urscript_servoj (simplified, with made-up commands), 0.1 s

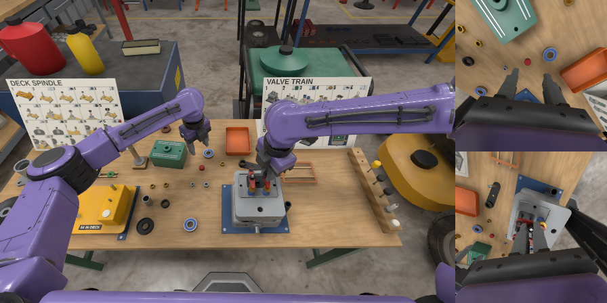R joints 128 34 52 119 -47 -75 -28, 414 -112 221, 0 0 -100, -87 -49 0, 13. L joints 74 26 100 75 -70 -108 -55, 579 114 131, 0 0 -100, 67 -74 0, 50. Torso joints 808. Base. Camera 124 0 715, 60 1 -80, 1 -100 0
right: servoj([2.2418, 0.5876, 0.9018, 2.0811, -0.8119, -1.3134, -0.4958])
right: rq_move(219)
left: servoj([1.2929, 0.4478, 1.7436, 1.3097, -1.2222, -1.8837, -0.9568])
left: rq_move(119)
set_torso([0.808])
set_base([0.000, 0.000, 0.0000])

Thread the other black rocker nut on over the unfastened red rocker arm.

right: servoj([2.3553, 0.4926, 0.7807, 2.0806, -0.7410, -1.1807, 0.0860])
right: rq_move(255)
left: servoj([1.2920, 0.4488, 1.7444, 1.3090, -1.2229, -1.8822, -0.9592])
set_base([0.000, 0.000, 0.0002])
